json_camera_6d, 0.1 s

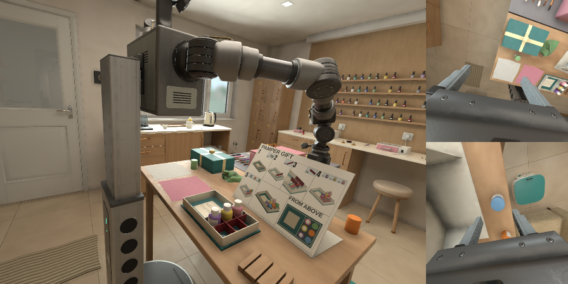R 453 165 855, -8 97 22, 82 -6 56, 65. L -163 -381 1330, -8 97 22, 61 22 -76, 110. Base. Camera 466, 8 -97 -22
{"right": {"position": [0.453, 0.165, 0.855], "rotation": [-0.560, -0.226, 0.797, 0.824, -0.057, 0.564], "gripper": 0.065}, "left": {"position": [-0.163, -0.381, 1.330], "rotation": [0.792, -0.075, 0.606, 0.606, 0.223, -0.763], "gripper": 0.110}, "base": [0.000, 0.000, 0.000]}

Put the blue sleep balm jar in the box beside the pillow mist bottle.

{"right": {"position": [0.453, 0.172, 0.856], "rotation": [-0.560, -0.226, 0.797, 0.825, -0.059, 0.562], "gripper": 0.065}, "left": {"position": [-0.163, -0.381, 1.329], "rotation": [0.791, -0.075, 0.607, 0.606, 0.223, -0.763], "gripper": 0.110}, "base": [0.000, 0.000, 0.000]}
